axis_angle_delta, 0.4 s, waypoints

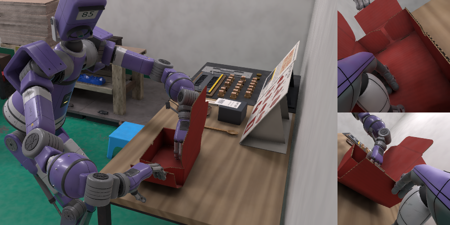R 584 -338 83, 29 50 -82, 19 81 56, 68, tips 15 5 125, 21 88 125, 4 89 125, -12 89 122. L 570 -25 16, 0 0 -100, -22 97 0, 28, tips 15 -24 123, 21 -65 124, 4 -67 124, -13 -70 122. Base. Camera 940 -1153 764, -31 85 -43, 93 36 4

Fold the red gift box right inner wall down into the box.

right position: 0.6 4.9 1.1; rotation: 0.27 -0.03 0.96 8.4; gripper: 7.1; thumb: 0.0 -0.1 0.0; index: 0.0 0.1 0.0; middle: 0.0 0.1 0.1; ring: 0.0 0.1 0.0
left position: -0.1 0.1 -1.3; rotation: -0.36 0.74 -0.57 0.3; gripper: 1.3; thumb: 0.0 -0.8 -0.1; index: 0.0 0.0 0.0; middle: 0.0 -0.1 0.0; ring: 0.0 0.0 0.0
base: 0.0 0.0 0.0
